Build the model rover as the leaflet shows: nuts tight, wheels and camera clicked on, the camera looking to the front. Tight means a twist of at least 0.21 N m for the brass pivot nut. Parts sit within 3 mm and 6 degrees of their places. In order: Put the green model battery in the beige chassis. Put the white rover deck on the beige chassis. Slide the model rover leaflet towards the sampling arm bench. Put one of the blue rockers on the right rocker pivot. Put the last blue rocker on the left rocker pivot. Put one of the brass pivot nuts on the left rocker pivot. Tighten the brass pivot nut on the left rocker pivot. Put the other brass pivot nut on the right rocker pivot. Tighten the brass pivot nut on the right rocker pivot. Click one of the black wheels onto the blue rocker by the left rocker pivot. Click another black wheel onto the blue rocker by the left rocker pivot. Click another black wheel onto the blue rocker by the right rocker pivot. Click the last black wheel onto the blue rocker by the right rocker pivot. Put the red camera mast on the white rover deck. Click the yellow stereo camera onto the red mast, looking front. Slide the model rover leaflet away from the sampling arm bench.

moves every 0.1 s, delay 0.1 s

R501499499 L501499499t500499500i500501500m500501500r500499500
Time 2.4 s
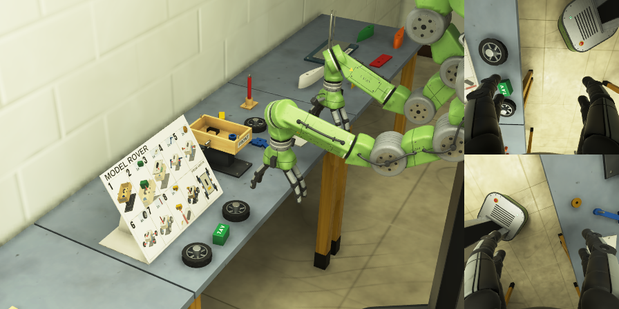C532 R578777733496600496435501576126t518426647i518574647m482574647r482426647e645739701 L531779646500600501586501449126t518574647i518426647m482426647r482574647e602732620

R498497504504496501500t500506500i500494500m500494500r500506500 L497498495498501504500t500494500i500506500m500506500r500494500
R494495512511490502500t500512500i500489500m500489500r500511500 L490495489494504511500t500488500i500512500m500512500r500488500
R488490520518483503500t500511500i500489500m500489500r500511500 L484491482490507518500t500489500i500512500m500512500r500488500
R483485525523479504500t500509499i500490499m500490499r500511499 L480486477487508522500t500491500i500511500m500511500r500489500
R479479526526477505500t500506500i500489500m500489500r500511500 L479480474485508524500t500494500i500511500m500511500r500489500
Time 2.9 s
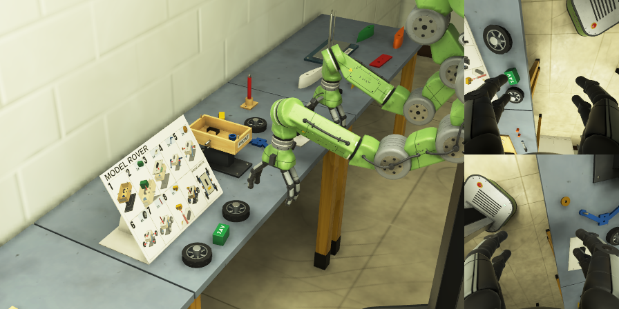C532 R574775739492599513423486562108t518438647i518562647m482562647r482438647e645740701 L525776640482598492582510443107t518562647i518439647m482439647r482561647e605735620

R477477526527478504500t500505500i500489500m500489500r500511500 L480476473484508525500t500495500i500511500m500511500r500489500
R475474525528479504500t500506500i500488500m500488500r500512500 L482472472483508525500t500495500i500511500m500511500r500489500
R474472524529480503500t500507500i500489500m500489500r500511500 L485469471482507525500t500493500i500511500m500511500r500489500
R474470523530482503500t500508500i500489500m500489500r500511500 L488467469481507524500t500492500i500511500m500511500r500489500
R475470522530483502500t500508500i500488500m500488500r500511500 L491466468479506523500t500491500i500511500m500511500r500489500
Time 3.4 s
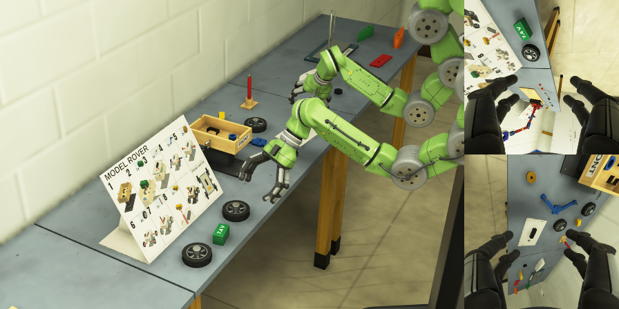C532 R559760755473579555409461511079t518449647i518544647m482544647r482456647e643743703 L513760624438572470563523426078t518551647i518456647m482456647r482544647e619743616

R476469521531484501500t500508500i500495500m500495500r500505500 L494466466477505522500t500491500i500505500m500505500r500495500
R477470521532486500500t500509500i500495500m500495500r500505500 L497467464475505521500t500491500i500505500m500505500r500495500
R479472520532488499500t500509500 L501471463473505518500t500492500
R481475520533489498500t500501500i500497500m500497500 L504474462470505516500t500497499i500507499m500507499r500493499
R483479519533489495500t500510499i500482497m500482497r500517497 L506478461467505513500t500485497i500524494m500524494r500476494
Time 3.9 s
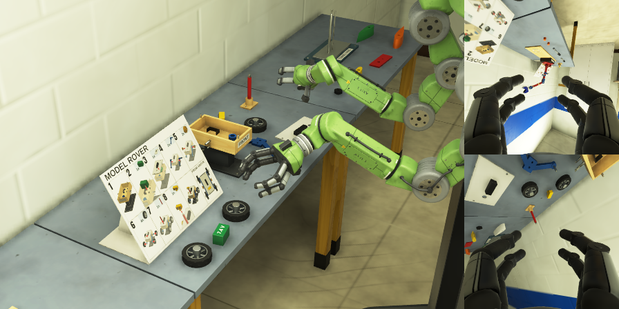C532 R547746766458546579410467472059t518461647i518537647m482537647r482464647e643745703 L511744607417534456550509414059t518539647i518464647m482464647r482536647e630747611

R485482517534490493500t500503500i500499500m500499500r500501500 L508482462465505510500t500497499i500504499m500504499r500497499
R486485516535490491500t500510499i500490498m500490498r500511498 L511488463462504506500t500500501i500494501m500494501r500506501
R487489515535489488500t500499500i500508501m500508501r500492501 L512493463460504502500
R489494514534489484500t500498500 L513497463459504498500t500502501
R491497513534490481500 L513500463458503494500
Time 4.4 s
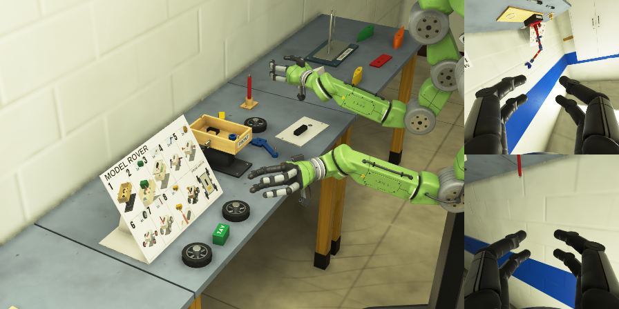C532 R538737775446503584416508446046t518467646i518530646m482530646r482470646e645749702 L515736588411495455543458420053t518536647i518466646m482466646r482534646e645751605

R492499512534490479500 L514503462457501491500
R493500511534491477500 L515502461457500489500
R495501510533492475500 L515501461457500487500
R497500510533493473500 L515498461457499485500
R498498509533493472500 L515494461458498484500
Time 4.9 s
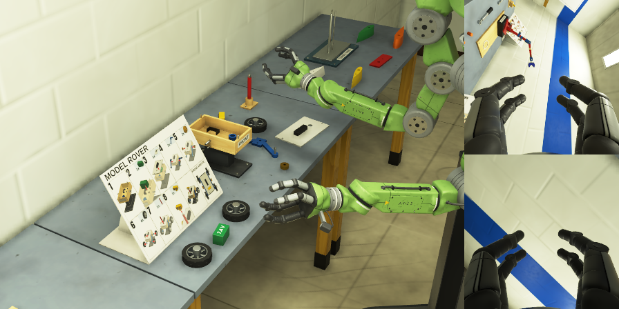C532 R534736781430482569441569458054t518465646i518535647m482535647r482465647e645750701 L521736569407482468527407474055t518536647i518465647m482465647r482535647e654751607

R499496509533494472500 L515491461459498483500
R500494508532494472500 L515490461460499482500e491499502
R500493506532494472500 L515490461461499480500
R500493504532494472500e493499504 L515491462464499479500
R500493503532493473500e492502506 L516493464466499477500
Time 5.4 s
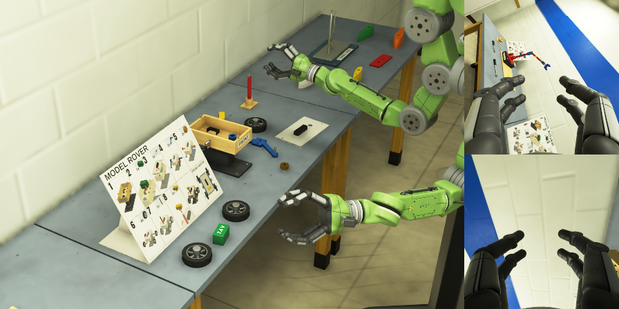C532 R532734784415487551489599507054t518465646i518535647m482535647r482464647e643749701 L528732549403493476495411545055t518536647i518465647m482465647r482535647e651750609

R500494502531493472500e491500508 L517496466469500474500
R500495501529492471500 L518499467473500472500
R501497500528492471500 L520503468478499471500
R501500498526492470500 L522506469482497470500
R502502497524492470500 L524506469485496470500
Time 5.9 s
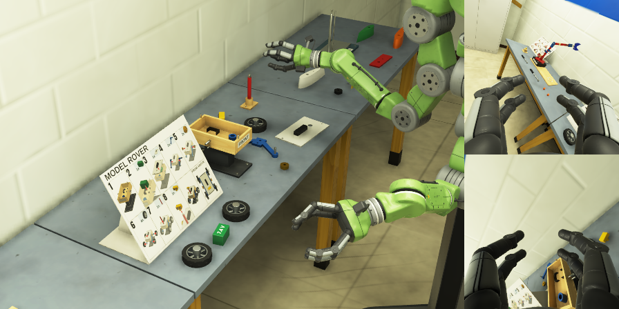C532 R532732784408510537532575558054t518465646i518535647m482535647r482464647e639748705 L537733531408527471462454580055t518536647i518465647m482465647r482535647e644747602

R503504497521492469500 L527506470489494470500
R506505497518492468500 L528504473492492472500
R509504498516494467500 L527501477494491476500
R512503499513497470500 L523498483496492482500
R514500501511499474500 L518497488498493487500
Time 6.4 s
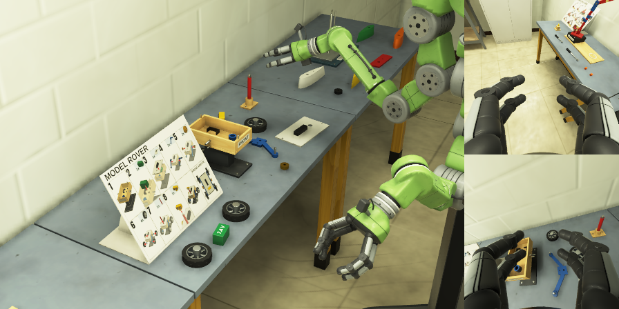C532 R534736783420547536551525582054t518465646i518535647m482535647r482464647e632744712 L552736516433559455440492579055t518536647i518465647m482465647r482535647e637741594

R514498501508500479500 L512497493499496492500
R512497502505501484500
R508498501503501491500 L502500500500499499500
hold
R502500500500500499500 L500500500500500500500
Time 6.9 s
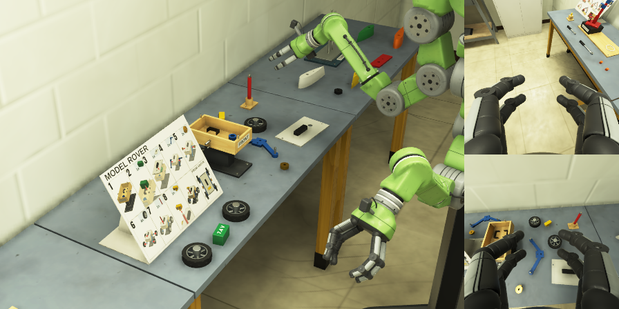C532 R540736784436564543555500583054t518465646i518535647m482535647r482464647e627740715 L556736514442564450435500576055t518536647i518465647m482465647r482535647e634739592

hold
hold
B501498496
B505492486
B510483472
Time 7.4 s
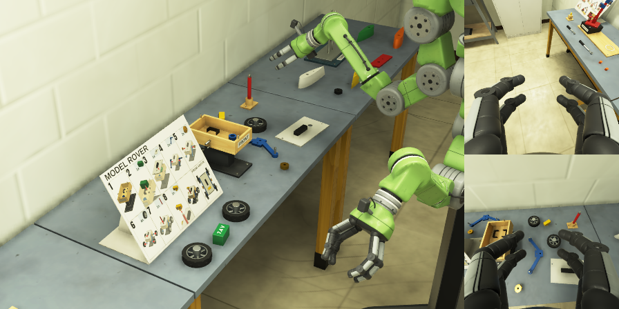C532 R541735785436564543556500583054t518465646i518535647m482535647r482464647e627740715 L554736514441564451436500577055t518536647i518465647m482465647r482535647e634739592

L500498504 B515474459
B519466447
B523460436
B525455429
B526453424
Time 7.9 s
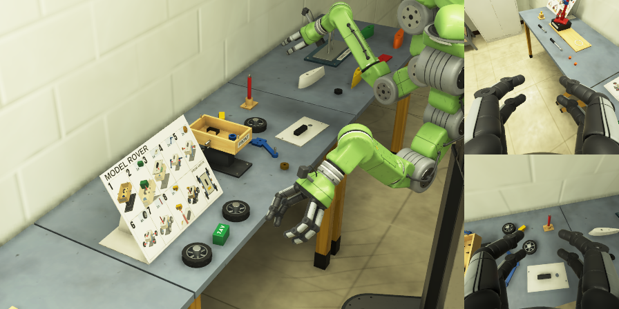C532 R556736821445564554570500571054t518465646i518535647m482535647r482464647e629740734 L521736553433564462451500587055t518536647i518465647m482465647r482535647e616739612

B526451421
B525452423
B525453426
B523458433
B520464442
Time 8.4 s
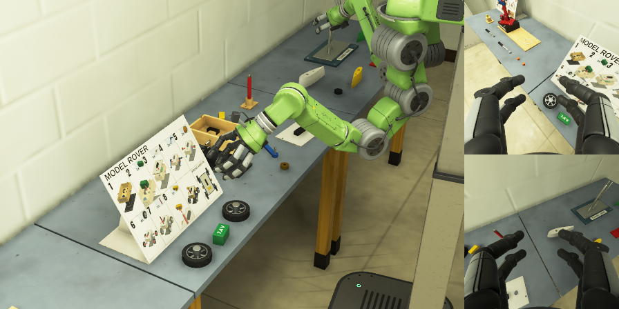C532 R592736868462564566587500550054t518465646i518535647m482535647r482464647e639740765 L486736620426564482476500597055t518536647i518465647m482465647r482535647e593739651

B516471453
B512479466
B507488480
hold
hold
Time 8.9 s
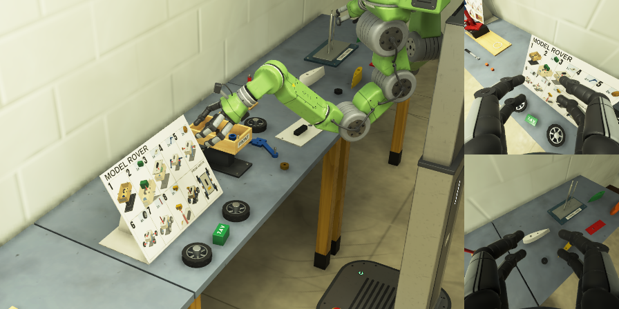C532 R614736888471564571592501538054t518465646i518535647m482535647r482464647e648740781 L476735656424564491489500599055t518536647i518465647m482465647r482535647e585739675

hold
hold
hold
hold
hold
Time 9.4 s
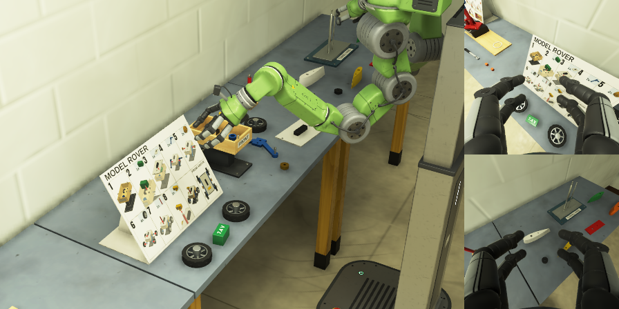C532 R614735887471564571592500538054t518465646i518535647m482535647r482464647e648740781 L476736654424564492489500599055t518536647i518465647m482465647r482535647e585739675

hold
hold
hold
L503511497493507495500
L505523496486514490500
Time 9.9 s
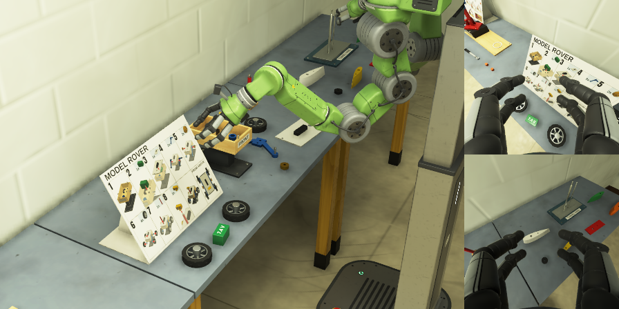C532 R614735887471564571592500538054t518465646i518535647m482535647r482464647e648740781 L476736654424565492490501599055t518536647i518465647m482465647r482535647e585739675

L506534495481521485500
L507540494479525483500
L508542493479528482500
L508543492480530482500
L508543492481532482500
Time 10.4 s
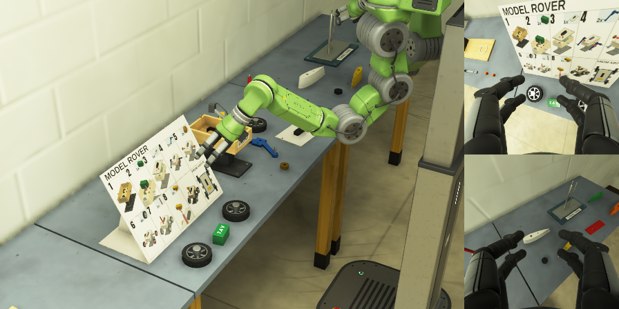C532 R614736887471564571592500538054t518465646i518535647m482535647r482464647e648740781 L479756651442581494535531588055t518536647i518465647m482465647r482535647e582740674

L508544493483533482500
L508543493485533482500
L508543493487534482500
L507543493489535483500
L507543493491536483500
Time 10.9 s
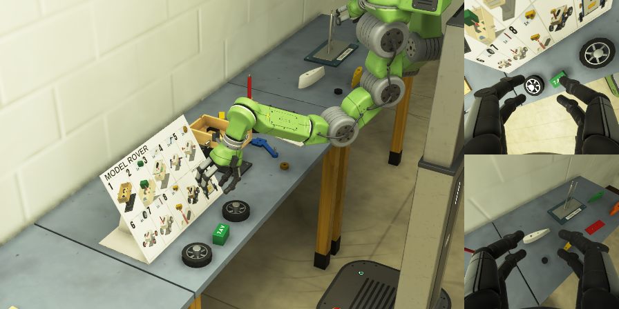C532 R614736887471564571592500538054t518465646i518535647m482535647r482464647e648740781 L484780648468595497587530540055t518536647i518465647m482465647r482535647e576741672

L508543493494537483500
L507542494496536484500
L506538495498532487500
L504532496499526490500
L503524498499517493500
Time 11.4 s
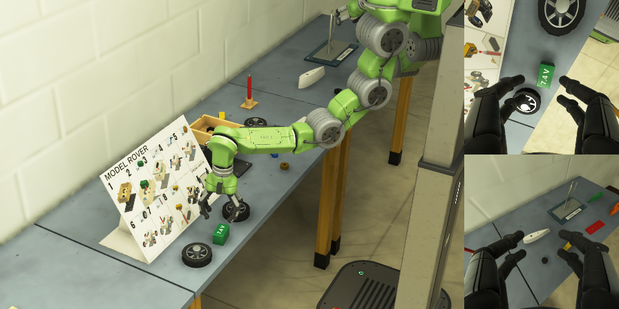C532 R614736887471564571592500538054t518465646i518535647m482535647r482464647e648740781 L488802645495600500598505479055t518536647i518465647m482465647r482535647e565740668

L502517500499509496500
L501509500500503499500
L501502500
hold
hold
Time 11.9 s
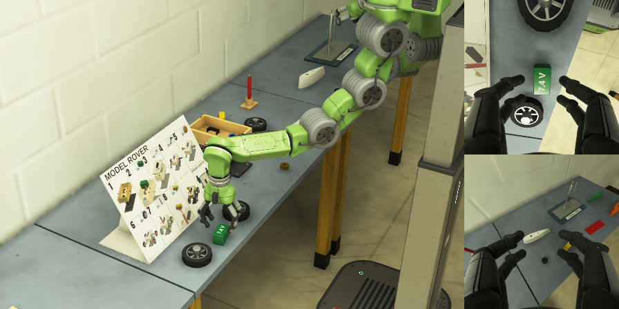C532 R614736887471564571592500538054t518465646i518535647m482535647r482464647e648740781 L488808645500600501594500467055t518536647i518465647m482465647r482535647e561739667

hold
hold
hold
L501498500
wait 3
L502507500
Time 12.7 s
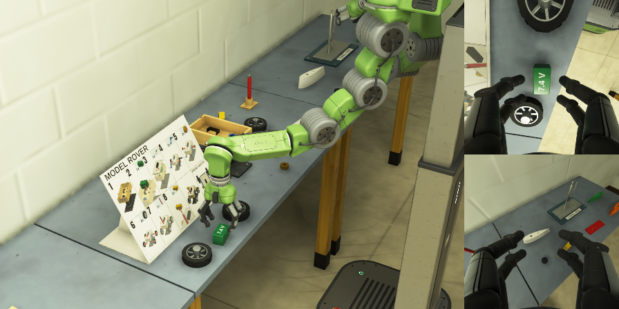C532 R614736887471564571592500538054t518465646i518535647m482535647r482464647e648740781 L488808645500600500594500467055t518536647i518465647m482465647r482535647e562739667

L502515500
L502518500
L501515501
L501511500
L501508500
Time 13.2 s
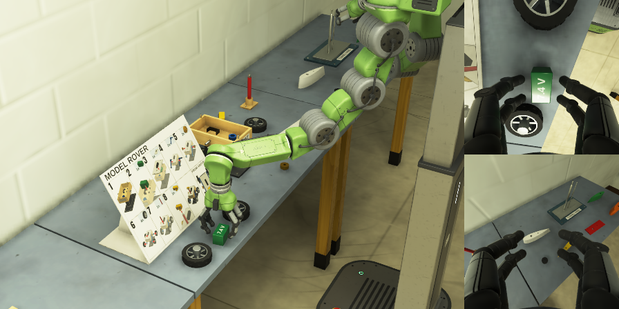C532 R614736887471564571592500538054t518465646i518535647m482535647r482464647e648740781 L488815645500600501594500467055t518536647i518465647m482465647r482535647e561740667

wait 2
L501499500
hold
Lt500497500i500503500m500503500r500497500
Lt500491500i500508500m500508500r500492500
Lt500488500i500512500m500512500r500488500
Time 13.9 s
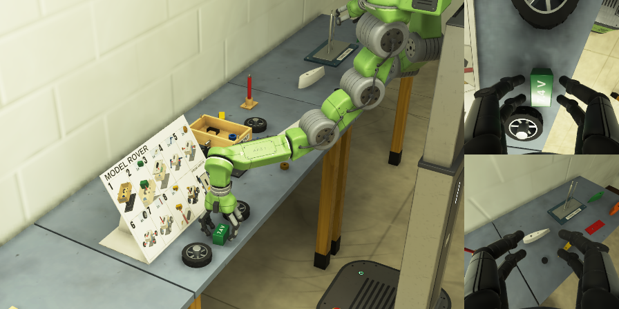C532 R614736887471564571592500538054t518465646i518535647m482535647r482464647e648740781 L488817645500600500594500467054t518535647i518465647m482465647r482535647e561740667

Lt500495500i500505500m500505500r500495500
Lt500494498i500508498m500508498r500492498
Lt500497500i500502500m500502500r500498500
Lt500497500i500503500m500503500r500497500
Lt500492498i500511497m500511497r500489497
Lt500486495i500520493m500520493r500480493
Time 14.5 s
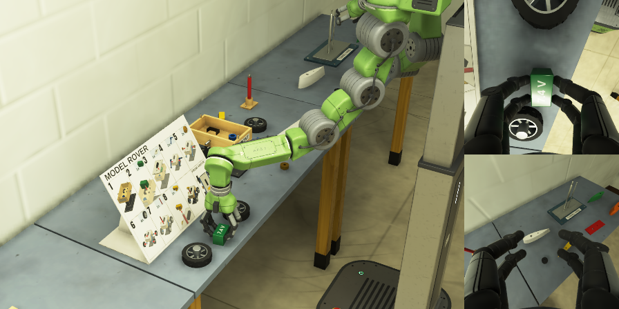C532 R614736887471564571592500538054t518465646i518535647m482535647r482464647e648740781 L488817645500600500594500467032t518523647i518476646m482476646r482524646e561740667

Lt500484494i500523492m500523492r500478492
Li500522492m500522492
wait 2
L501489501
L501478504500501500500
L501468517
L501463532500502500500e507501513
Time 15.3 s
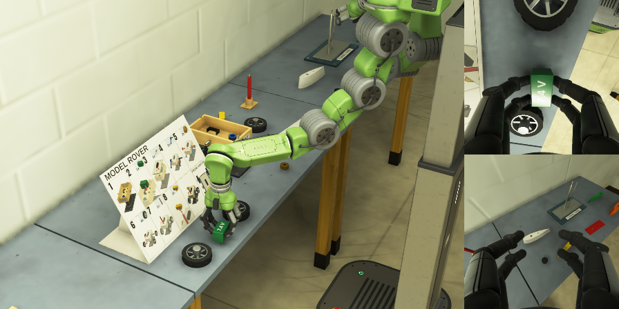C532 R614736887471564571592500538054t518465646i518535647m482535647r482464647e648740781 L488813645500600500594500467029t518522646i518477646m482477646r482523646e562740667

L500463546500503500500e506501517
L500467552500503500500
L500469555500503499500
L500470555500503499500
L500470556501503499500
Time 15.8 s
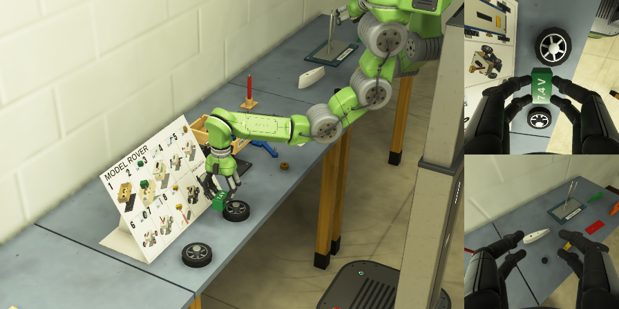C532 R614736887471564571592500538054t518465646i518535647m482535647r482464647e648740781 L488795668499600499593500463029t518522646i518477646m482477646r482523646e565740676

L500470556
L500470556501502500500
L500471556501503500500
L499473557501503499500
L498473558501503499500
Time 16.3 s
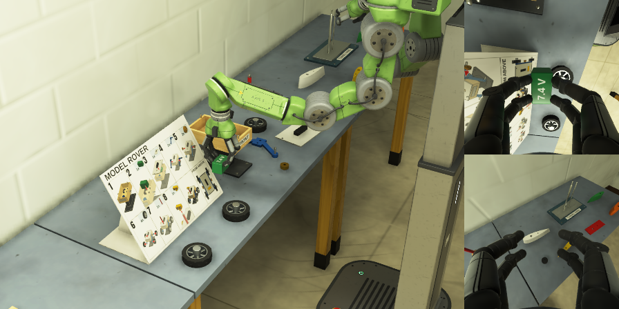C532 R614736887471564571592500538054t518465646i518535647m482535647r482464647e648740781 L488780697499600499591500458029t518522646i518477646m482477646r482523646e563733685

L497476558501503500500
L496480558500503500500e484483527
Re500500501 L494484560501503500500e480484530
Re500499501 L492489560501503500500e479484531
L489498557501503500500
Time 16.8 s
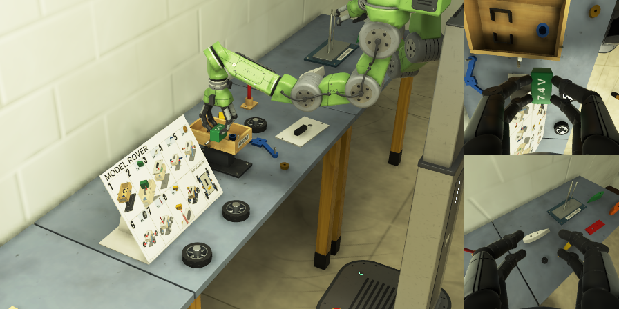C532 R614736887471564571592500538054t518465646i518535647m482535647r482464647e648740781 L486770727500600499589500454029t518522646i518477646m482477646r482523646e555724699

L487506553
L487511545501502501500
L489512536501502501500
L492512525
L495511517501501501500
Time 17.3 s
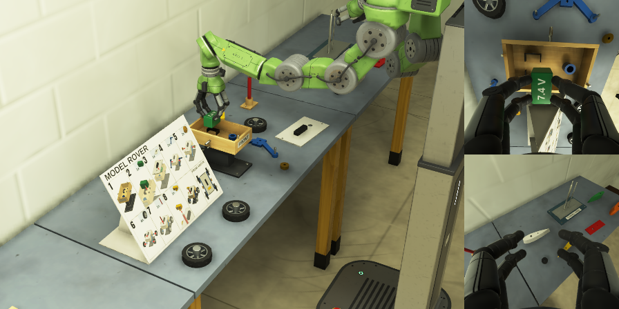C532 R614736887471564571592500538054t518465646i518535647m482535647r482464647e648740781 L479773754501600499587499450029t518522646i518477646m482477646r482523646e545715714

L498512509
L499512503501501501500
L499508499
hold
hold
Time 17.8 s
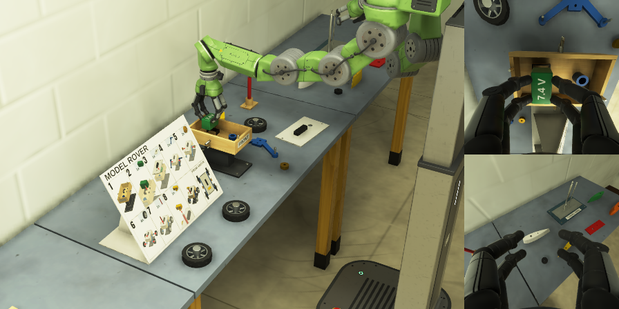C532 R614736887471564571592500538054t518465646i518535647m482535647r482464647e648740781 L478779759501600500586499449029t518522646i518477646m482477646r482523646e542713718

hold
hold
hold
L502499498
hold
hold
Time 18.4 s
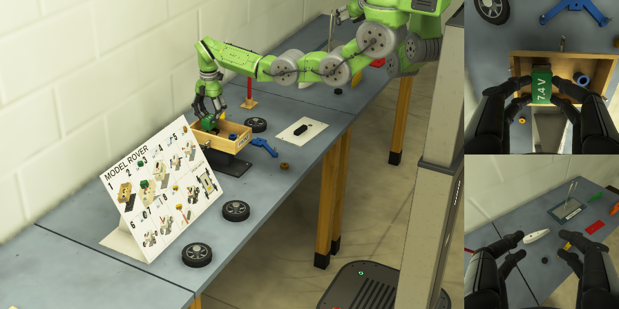C532 R614736887471564571592500538054t518465646i518535647m482535647r482464647e648740781 L478779759500600500586500449029t518522646i518477646m482477646r482523646e543714717

hold
L501499498
L501501498501500500500
L500503498
L500504498502500500500
L500504498
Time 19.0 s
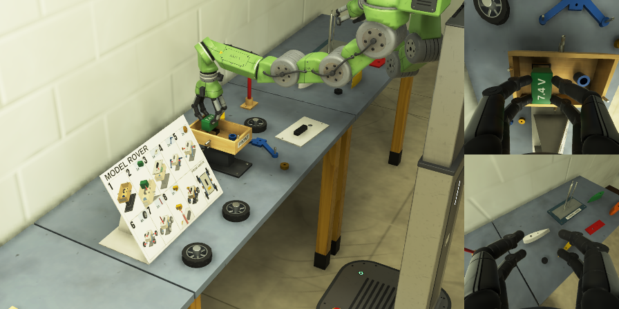C532 R614736887471564571592500538054t518465646i518535647m482535647r482464647e648740781 L477780759500600501586500449029t518522646i518477646m482477646r482523646e543714717

L501505498502501500500
L501505498
L501505498
L501505499
L501504499
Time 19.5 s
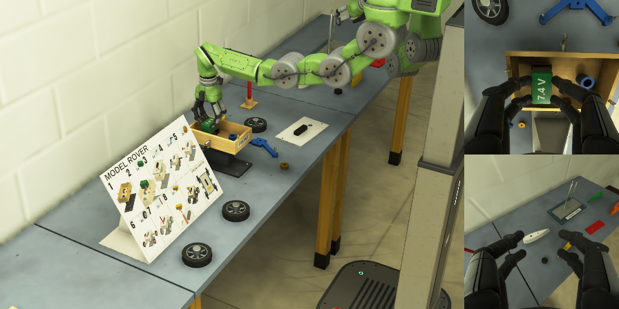C532 R614736887471564571592500538054t518465646i518535647m482535647r482464647e648740781 L477783758501600503585501448029t518522646i518477646m482477646r482523646e543716716

L501505499
L501504499
L501504499
L501505499
L501505499
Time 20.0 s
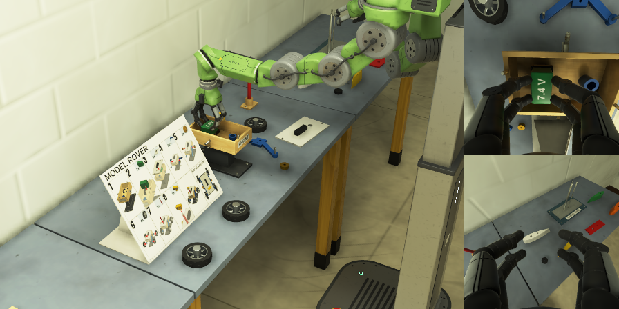C532 R614736887471564571592500538054t518465646i518535647m482535647r482464647e648740781 L477786759501600503586501448029t518522646i518477646m482477646r482523646e542716716

L501504499
L501502499
hold
hold
hold
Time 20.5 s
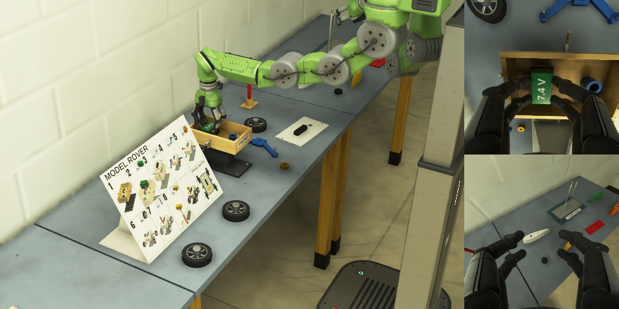C532 R614736887471564571592500538054t518465646i518535647m482535647r482464647e648740781 L477788759500600503585501448029t518522646i518477646m482477646r482523646e542716716

Lt500492497i500512496m500512496r500488496
L501500498t500499500i500501500m500501500r500499500
Lt500501500i500499500m500499500r500501500
Lt500501500i500499500m500499500r500501500
Lt500502500i500498500m500498500r500502500
Lt500502500i500498500m500498500r500502500
Lt500502500i500498500m500498500r500502500
Lt500502500
